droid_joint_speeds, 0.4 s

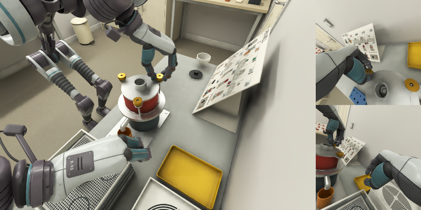R joints -39 115 70 83 153 -41 -52, 857 -357 180, 15 46 -87, 69 58 43, 15, tips 21 40 153, 30 76 154, 6 75 154. L joints 147 10 -101 89 78 -101 117, 785 -96 219, 0 0 -100, -74 -67 0, 15, tips 22 -40 153, 34 -75 154, 8 -76 154. Torso joints 286. Base. Camera 978 -442 540, -31 55 -77, 86 50 1

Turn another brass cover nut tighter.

[0.00, 0.00, 0.00, 0.00, 0.00, 0.00, 0.00, 0.88, 0.000, 0.000, 0.000, 0.000, 0.000, 0.000, 0.000, 0.000, 0.000, -0.02, 0.20, 0.06, 0.24, -0.21, 0.38, -0.63, 1.00, 0.002, -0.013, -0.008, 0.000, 0.006, -0.003, -0.002, 0.006, -0.004, 0.000, 0.000, 0.000, 0.000]
